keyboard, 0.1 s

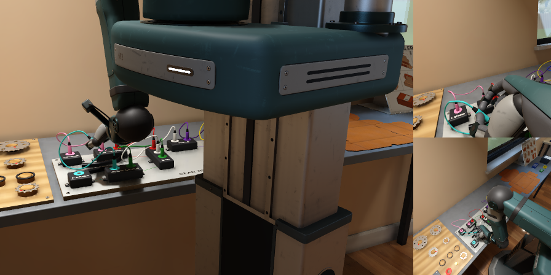R -272 331 966, -73 63 28, 25 -14 96, 0, tips 19 36 106, 21 54 108, 6 46 62. Base. Camera 426, 1 31 95, 100 -2 0

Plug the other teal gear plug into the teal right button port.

> a3 f1 s3 j2
